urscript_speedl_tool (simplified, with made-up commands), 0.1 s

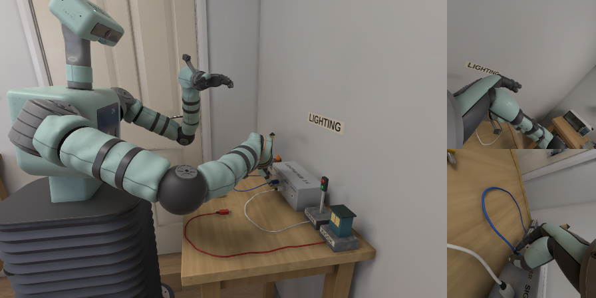R 154 354 708, 49 87 8, -14 -1 99, 8, tips 17 24 104, 14 51 106, 5 38 53. L -32 22 691, -5 14 -99, -100 0 5, 81, tips 13 10 103, 18 -89 104, 3 -89 105. Base. Camera 1248, -1 31 95, 100 2 0

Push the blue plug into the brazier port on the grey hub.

right: speedl(in_tool([0.009, 0.001, 0.001, 0.00, 0.00, 0.00]), a=5)
right: rq_move(225)
right: set_thumb([-0.014, 0.010, 0.006])
right: set_index([0.000, 0.000, 0.000])
right: set_middle([0.000, 0.000, 0.016])
left: speedl(in_tool([0.000, 0.000, 0.000, 0.00, 0.00, 0.00]), a=5)
left: rq_move(0)
left: set_thumb([0.000, 0.000, 0.000])
left: set_index([0.000, 0.000, 0.000])
left: set_middle([0.000, 0.000, 0.000])
set_base([0.000, 0.000, 0.00])
